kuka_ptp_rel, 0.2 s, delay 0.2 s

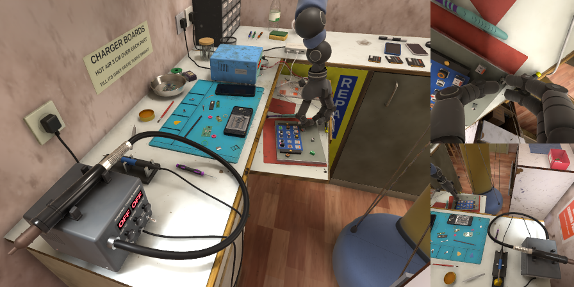R joints 72 76 -121 126 -45 -20 -56, 365 -399 784, -6 18 -98, -100 -9 5, 9, tips 0 -17 158, 15 15 159, -15 15 160. Torso joints 852. Base. Camera 943 228 1382, -21 -72 -66, -95 31 -4

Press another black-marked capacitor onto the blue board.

GRIP(7.1)
SET_thumb({thumb_x 0.0, thumb_y 2.8, thumb_z 0.3})
SET_index({index_x 0.0, index_y -2.2, index_z -0.1})
SET_middle({middle_x 0.0, middle_y -2.7, middle_z -0.1})
